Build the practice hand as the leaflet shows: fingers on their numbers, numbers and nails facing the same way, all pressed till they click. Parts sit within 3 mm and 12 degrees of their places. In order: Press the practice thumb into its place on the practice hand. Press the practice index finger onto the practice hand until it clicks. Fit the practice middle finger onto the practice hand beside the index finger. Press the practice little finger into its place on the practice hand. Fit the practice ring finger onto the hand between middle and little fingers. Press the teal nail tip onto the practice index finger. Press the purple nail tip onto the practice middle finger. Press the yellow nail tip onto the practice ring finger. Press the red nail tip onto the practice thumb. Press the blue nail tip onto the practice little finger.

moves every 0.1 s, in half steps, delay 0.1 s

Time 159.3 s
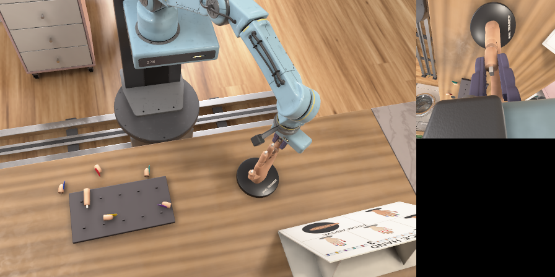C560 R570736386500600504570502429016e529676455

R500508500
R500504500
hold
hold
hold
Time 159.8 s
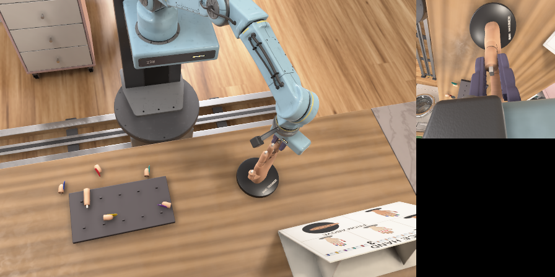C560 R570737386501600504570502429016e529676454

R500506500
R500512500
R501514502
R501518502
R500520500
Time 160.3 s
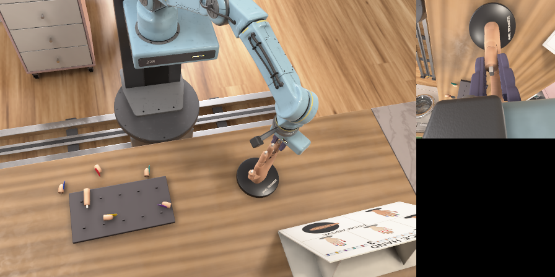C560 R570737386501600503570501429016e529676455

R500520500
R500520500
hold
hold
R502504499
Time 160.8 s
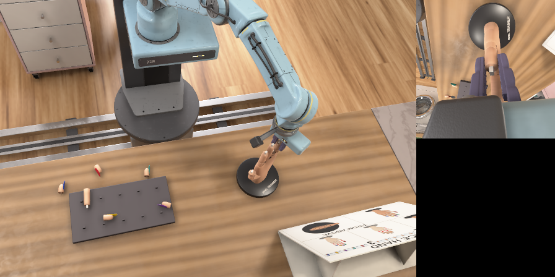C560 R570738386501600503570501429016e529676455

R500506500
hold
R500508500
hold
hold
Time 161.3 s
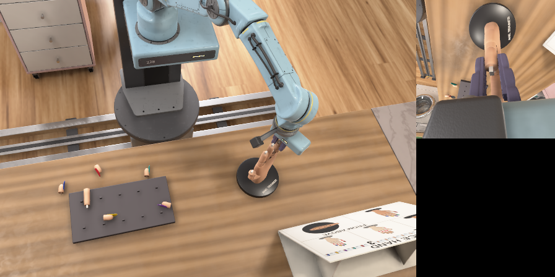C560 R570738386501600503570502429016e529676454

R500500500500500500500
hold
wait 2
R500500500500500500510
R500500500500500500508
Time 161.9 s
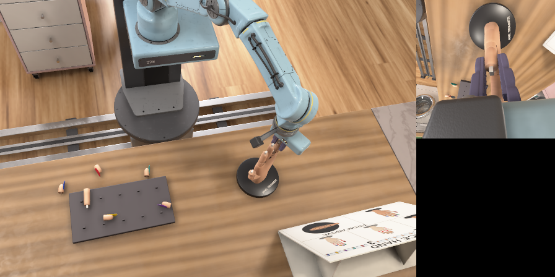C560 R570738386501600503570502429016e529676455

hold
hold
hold
R497502502
R496498505
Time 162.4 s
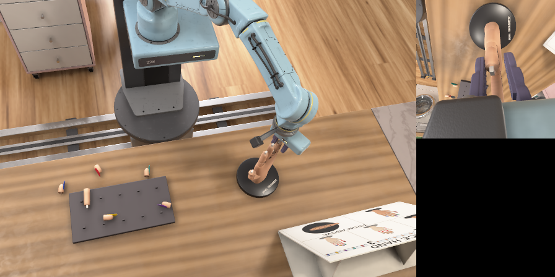C560 R570738386501600503570502429024e529676455

R498488504503500500500
R498474501
R494452499500504500500
R483432500498506501500
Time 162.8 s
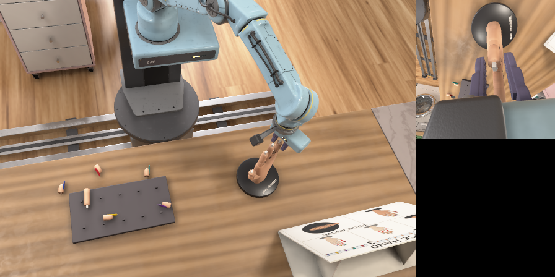C560 R569735386501600504570503429024e528675455

R466422497500508500500
R444432494500510500500
R420452488500512500500
R402476487500514500500
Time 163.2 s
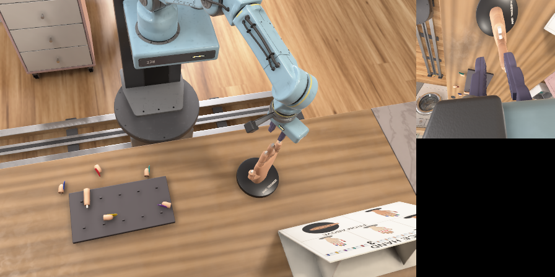C560 R561720386501600504566502425024e523669457

R391500482498514501500
R386516481500512503500
R386528481501512502500e456480500
R387534480500514500500
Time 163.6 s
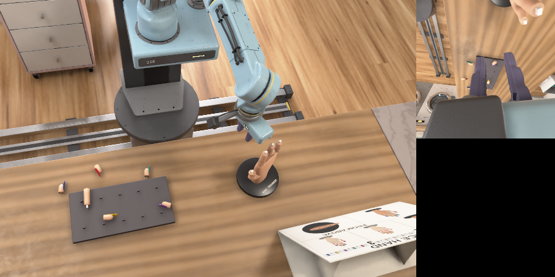C560 R538718382500600503558502418024e512660458

R391538482500514500500
R390542481498512501500
R392548479498512501500
R393550481500514500500
